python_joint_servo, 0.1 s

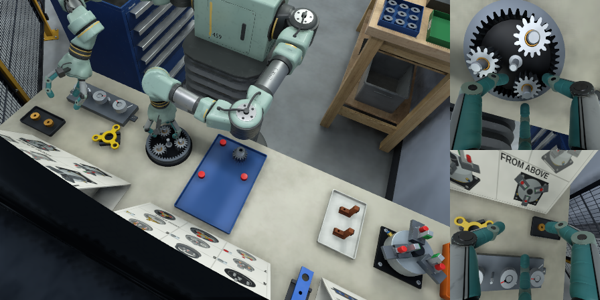R joints 82 66 -77 124 -157 105 -52, 523 -369 161, 56 -18 -81, -27 -96 3, 77, tips 0 -46 146, 40 23 146, -40 23 147. L joints 78 1 -87 96 -140 114 20, 415 -85 41, 1 0 -100, 81 -59 0, 66, tips 0 41 146, 34 -20 146, -37 -22 146. Torso joints 377. Base. Camera 886 322 896, -50 -18 -85, -44 89 7
right.servo_j([1.429, 1.161, -1.343, 2.165, -2.745, 1.827, -0.900])
right.gripper.move(0.077)
right.move_thumb(0.000, -0.046, 0.146)
right.move_index(0.040, 0.023, 0.146)
right.move_middle(-0.040, 0.023, 0.147)
left.servo_j([1.367, 0.025, -1.527, 1.676, -2.439, 1.996, 0.348])
left.gripper.move(0.066)
left.move_thumb(0.000, 0.041, 0.146)
left.move_index(0.034, -0.020, 0.146)
left.move_middle(-0.037, -0.022, 0.146)
torso.move(0.377)
base.move(0.000, 0.000, 0.000)

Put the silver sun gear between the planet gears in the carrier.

right.servo_j([1.429, 1.161, -1.343, 2.166, -2.744, 1.826, -0.899])
right.move_thumb(0.000, -0.047, 0.146)
right.move_middle(-0.040, 0.024, 0.147)
left.servo_j([1.369, 0.026, -1.527, 1.679, -2.439, 1.998, 0.349])
left.gripper.move(0.064)
left.move_thumb(0.000, 0.039, 0.146)
left.move_middle(-0.035, -0.020, 0.146)
